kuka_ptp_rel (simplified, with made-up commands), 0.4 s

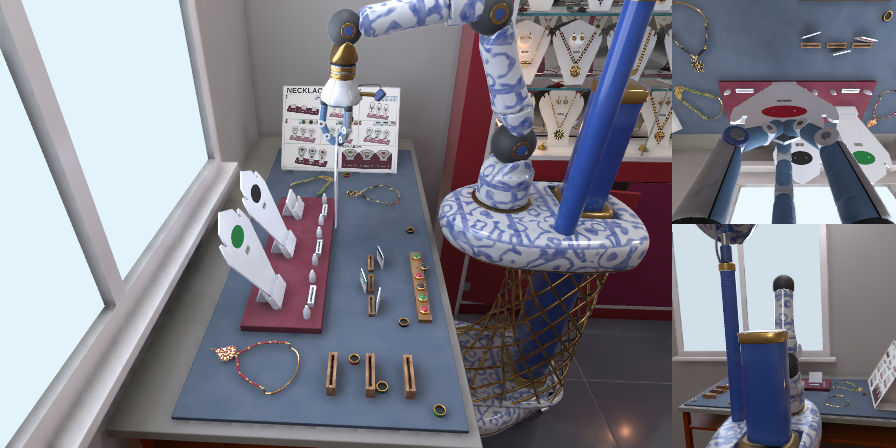R joints -8 15 5 85 -2 76 -46, 513 98 1188, 6 1 -100, 50 87 4, 1, tips 0 -8 146, 6 2 146, -9 5 147. Torso joints 585. Base. Camera 456 1103 1602, 5 -83 -55, -100 -6 -1

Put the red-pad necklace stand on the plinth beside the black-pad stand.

PTP_REL {A1 7.00, A2 7.05, A3 -2.48, A4 -10.03, A5 0.86, A6 1.09, A7 -9.89}
GRIP(0.0)
